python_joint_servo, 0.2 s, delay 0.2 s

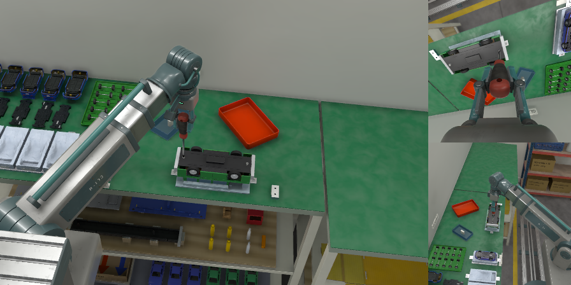R joints 34 107 49 49 0 -107 -20, 491 -297 229, 0 0 -100, 24 97 0, 28. Torso joints 599. Base. Camera -562 -425 1337, 67 2 -74, 9 -99 5
arm.servo_j([0.590, 1.875, 0.049, 0.049, -0.004, -1.876, -0.354])
arm.gripper.move(0.028)
torso.move(0.599)
base.move(0.000, 0.000, 0.000)

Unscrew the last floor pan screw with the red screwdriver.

arm.servo_j([0.596, 1.872, 0.049, 0.049, 0.003, -1.875, -1.468])
arm.gripper.move(0.023)
